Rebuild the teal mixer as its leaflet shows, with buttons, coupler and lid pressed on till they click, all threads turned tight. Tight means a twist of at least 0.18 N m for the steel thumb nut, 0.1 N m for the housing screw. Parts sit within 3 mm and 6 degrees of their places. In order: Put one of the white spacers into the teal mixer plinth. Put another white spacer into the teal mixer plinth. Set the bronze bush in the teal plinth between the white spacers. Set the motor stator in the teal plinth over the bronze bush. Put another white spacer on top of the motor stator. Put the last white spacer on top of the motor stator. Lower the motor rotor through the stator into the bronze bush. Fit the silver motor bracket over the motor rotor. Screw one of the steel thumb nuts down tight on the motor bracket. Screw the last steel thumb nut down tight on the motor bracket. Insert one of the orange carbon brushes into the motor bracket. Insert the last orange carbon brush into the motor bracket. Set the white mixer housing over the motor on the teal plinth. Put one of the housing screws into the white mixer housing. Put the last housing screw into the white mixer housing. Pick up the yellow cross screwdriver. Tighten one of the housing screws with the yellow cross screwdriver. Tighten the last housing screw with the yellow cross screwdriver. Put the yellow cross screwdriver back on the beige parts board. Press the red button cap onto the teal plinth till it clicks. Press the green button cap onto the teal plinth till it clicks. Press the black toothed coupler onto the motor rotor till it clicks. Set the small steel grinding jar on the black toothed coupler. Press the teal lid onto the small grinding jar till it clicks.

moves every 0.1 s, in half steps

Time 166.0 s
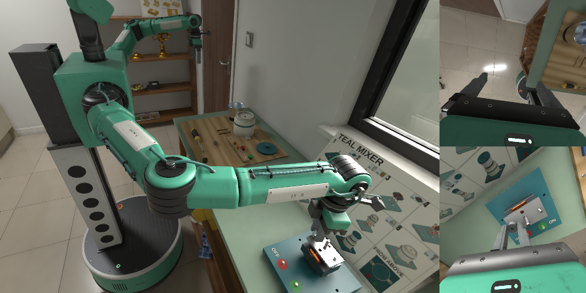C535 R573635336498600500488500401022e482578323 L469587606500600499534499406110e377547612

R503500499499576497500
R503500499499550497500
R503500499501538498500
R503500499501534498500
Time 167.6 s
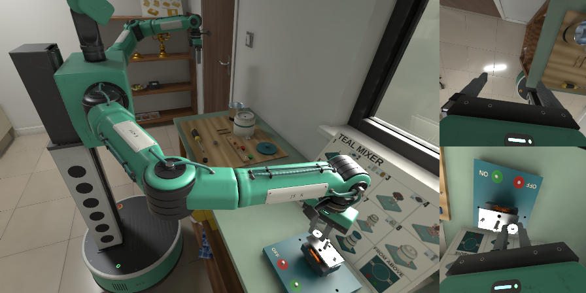C535 R573636336500600500432500574022e481578322 L469587606500600499534499406110e377548612

R501500498500504500500
hold
hold
R498498499500500500500
hold
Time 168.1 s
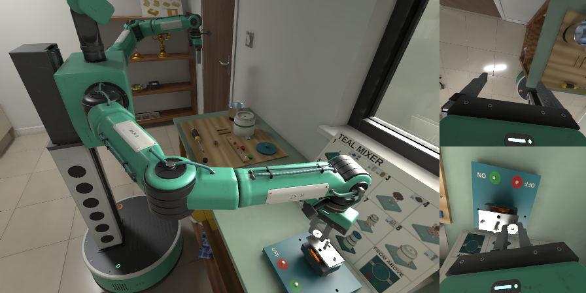C535 R573636336499600500434499575022e482578323 L469587606500600499534499406110e377548612

hold
hold
R498498499500500500500
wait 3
R498498499500500500505
hold
R497498501500498500500
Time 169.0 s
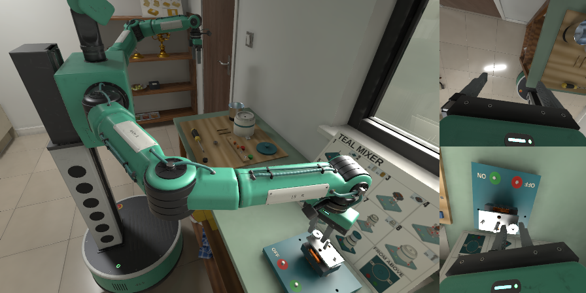C535 R573636336499600500435499576027e482578323 L469587606500600499534499406110e377548612

R497498501499468497500
R498498499499426497500
R498498499501402498500
R500498500501396498500
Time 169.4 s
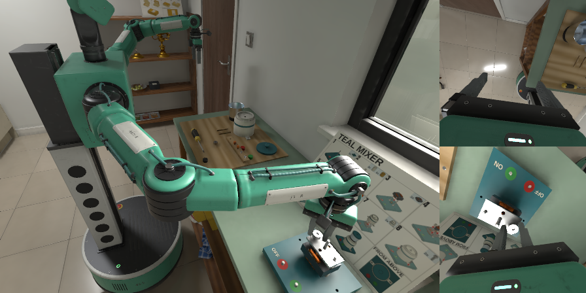C535 R573636336500600500407500538027e481579322 L469587606500600499534499406110e377548612

R500498500500394500500e504496504
R497498501500394500500
R497496501502394501500
R497498501502394501500
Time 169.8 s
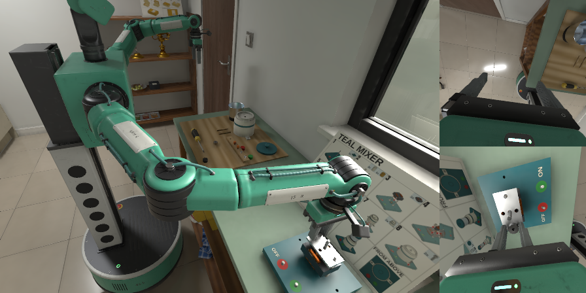C535 R574636336499600500409500459027e482579323 L469587606500600499534499406110e377547612

R497498501501394498500
R497498501501394498500e504496502
R497498501500396500500
R497496501500396500500
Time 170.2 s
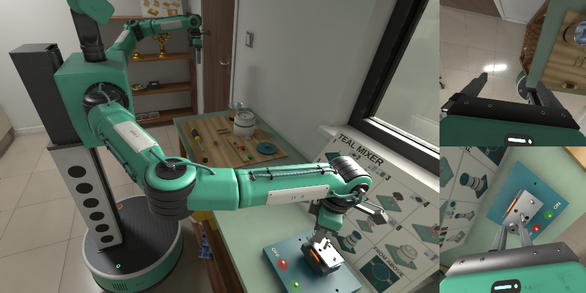C535 R574636336499600501466500406027e482578323 L469587606500600499534499406110e377548612

R498498499500394500500
R498498499501394498500
R497498501501394498500e505498503
R496498500500394500500
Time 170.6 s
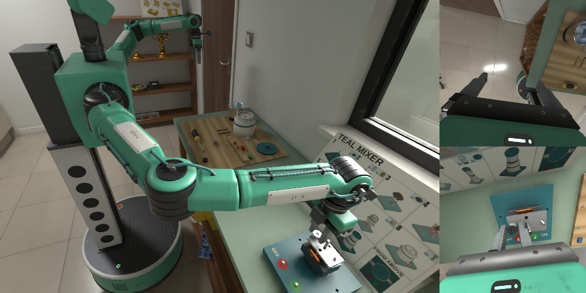C535 R574636336499600500545501411027e482579323 L469587606500600499534499406110e377548612

R497496501500394500500
R497498501500396500500
R498498499500396500500e503498504
R498498499501394498500
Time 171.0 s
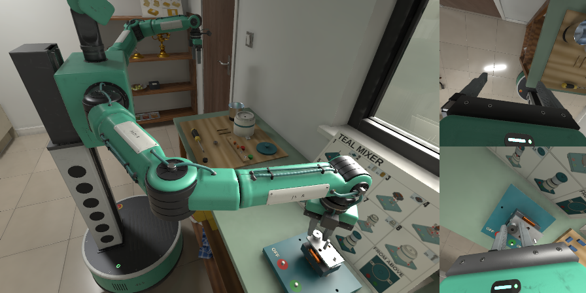C535 R573636336498600499595502470027e482579323 L469587606500600499534499406110e377547612

R498498499501394498500
R497498501500394500500
R497498501500394500500e505496503
R499496502501396498500
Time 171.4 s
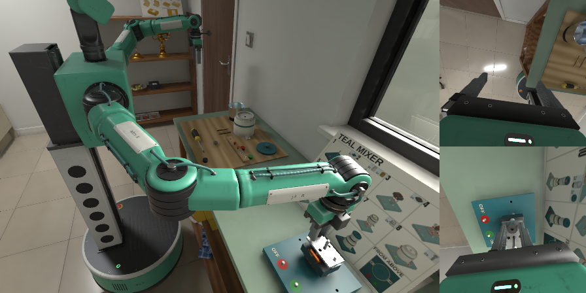C535 R574636336499600499587502549027e482579323 L469587606500600499534499406110e377548612

R498496499501396498500
R496498498500394500500
R498498499500422500500
R497498501500466500500
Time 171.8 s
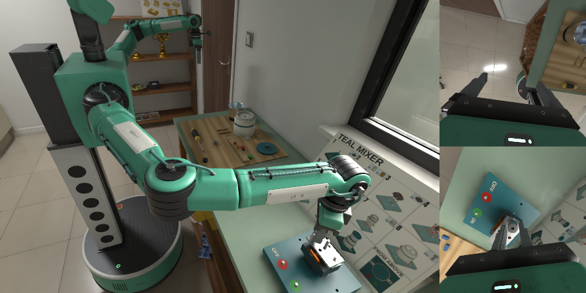C535 R574636336499600499533501594027e482579323 L469587606500600499534499406110e377548612

hold
R497498501500500500493
hold
hold
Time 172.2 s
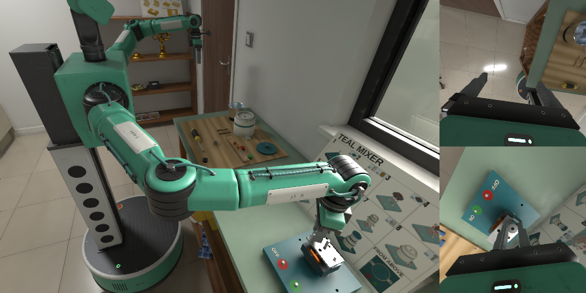C535 R574636336499600499530501595022e482579323 L469587606500600499534499406110e377548612

R498498499500528500500
R498498499500572500500e507494504
R498498499500598500500
R497498501500604500500
